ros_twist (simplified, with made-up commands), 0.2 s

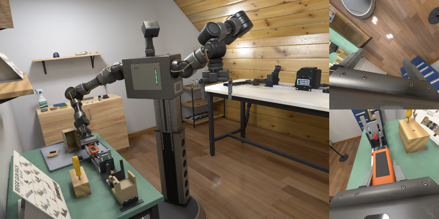R 447 -238 928, 44 78 -45, 87 -49 0, 42. L 353 513 1282, 0 0 -100, 0 100 0, 110. Base. Camera 1353 801 1527, -84 -47 -27, -47 88 -9

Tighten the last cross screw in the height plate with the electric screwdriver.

right_twist: {linear: {x: 0.012, y: 0.010, z: 0.006}, angular: {x: 0.00, y: 0.00, z: 0.00}}
right_gripper: {position: 0.033}
left_twist: {linear: {x: 0.000, y: 0.000, z: 0.000}, angular: {x: 0.00, y: 0.00, z: 0.00}}
left_gripper: {position: 0.110}
cmd_vel: {linear: {x: 0.000, y: 0.000}, angular: {z: 0.00}}
